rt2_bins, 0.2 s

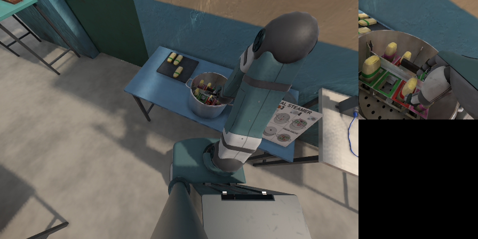R 489 -56 201, 17 20 -97, 88 -48 5, 36, tips 15 13 125, 15 83 125, 6 44 72. Base. Head 0 66. Camera -1 173 890, 41 0 -91, 0 -100 0

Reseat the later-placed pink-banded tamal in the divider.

0 150 136 145 133 128 130 161 128 128 128 128 127 128 128 128 128 128 128 128 128 128
